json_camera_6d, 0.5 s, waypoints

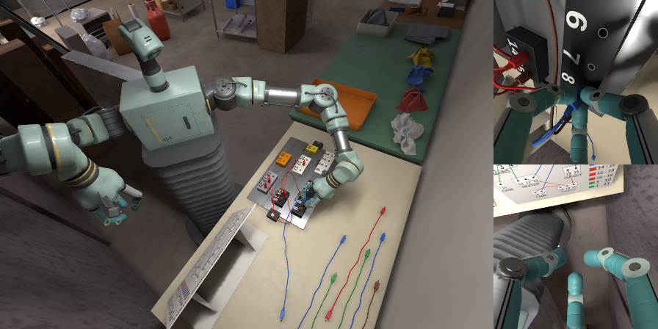R -304 112 555, 10 59 80, -96 27 -8, 23, tips 0 -20 147, 17 10 146, -17 9 146. L 254 158 948, -49 60 63, 85 18 50, 9, tips 0 15 147, 11 -1 143, -11 -1 143. Base. Camera 947, -10 -59 -80
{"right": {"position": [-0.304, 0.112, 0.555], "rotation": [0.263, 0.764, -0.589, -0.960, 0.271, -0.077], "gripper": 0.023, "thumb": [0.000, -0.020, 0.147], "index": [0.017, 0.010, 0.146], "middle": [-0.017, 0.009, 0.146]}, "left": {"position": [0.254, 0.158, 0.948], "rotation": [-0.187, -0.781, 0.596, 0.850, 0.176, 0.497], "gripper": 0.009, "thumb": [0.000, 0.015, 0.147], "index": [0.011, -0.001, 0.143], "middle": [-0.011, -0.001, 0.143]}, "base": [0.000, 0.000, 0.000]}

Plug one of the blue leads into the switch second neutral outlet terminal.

{"right": {"position": [-0.304, 0.112, 0.555], "rotation": [0.255, 0.768, -0.587, -0.961, 0.267, -0.069], "gripper": 0.022, "thumb": [0.000, -0.020, 0.147], "index": [0.017, 0.010, 0.147], "middle": [-0.017, 0.010, 0.147]}, "left": {"position": [0.255, 0.162, 0.956], "rotation": [-0.187, -0.781, 0.595, 0.853, 0.172, 0.493], "gripper": 0.000, "thumb": [0.000, 0.015, 0.147], "index": [-0.005, 0.002, 0.134], "middle": [0.005, 0.002, 0.134]}, "base": [0.000, 0.000, 0.000]}
